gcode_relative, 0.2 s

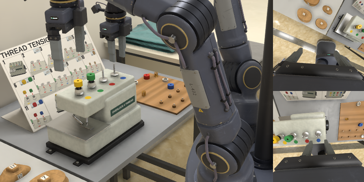R 460 -202 265, 1 0 -100, -34 -94 -1, 40. L 424 222 430, 0 0 -100, 0 -100 0, 110. Base. Camera -12 1118 808, 27 -86 -43, -96 -28 -3

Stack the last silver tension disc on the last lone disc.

T1 G91 G1 X-25.7 Y-40.3 Z-7.6
